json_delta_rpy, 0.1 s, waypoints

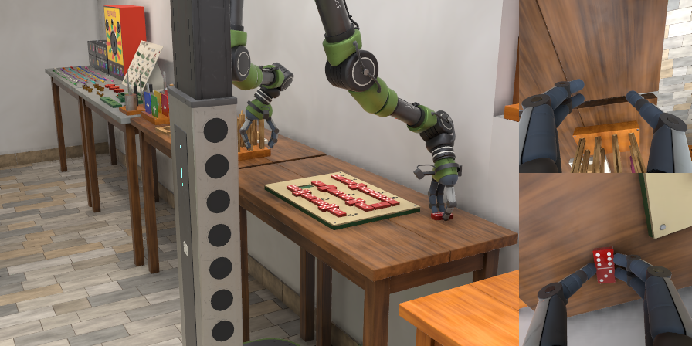R 489 -230 817, 0 0 -100, 17 99 0, 23, tips 0 -21 145, 12 19 147, -12 19 146. L 194 394 901, 0 0 -100, -99 15 0, 60, tips 0 39 146, 12 -38 147, -12 -38 147. Base. Camera -585 -1649 1452, 34 90 -29, 93 -36 -2

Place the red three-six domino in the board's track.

{"right": {"position": {"x": -8.9, "y": 13.5, "z": 29.8}, "rotation": {"roll": 0.2, "pitch": 0.1, "yaw": -0.5}, "grip": 0.07, "thumb": {"thumb_x": 0.0, "thumb_y": 7.9, "thumb_z": -2.3}, "index": {"index_x": 0.0, "index_y": -6.2, "index_z": -1.9}, "middle": {"middle_x": 0.0, "middle_y": -5.7, "middle_z": -1.7}}, "left": {"position": {"x": -0.1, "y": 0.6, "z": 0.0}, "rotation": {"roll": 0.2, "pitch": -0.1, "yaw": 0.0}, "thumb": {"thumb_x": 0.0, "thumb_y": -0.2, "thumb_z": 0.0}, "index": {"index_x": 0.0, "index_y": -0.3, "index_z": 0.0}, "middle": {"middle_x": 0.0, "middle_y": -0.6, "middle_z": 0.0}}, "base": {"forward": 0.5, "left": -0.3, "turn_left": 0.0}}
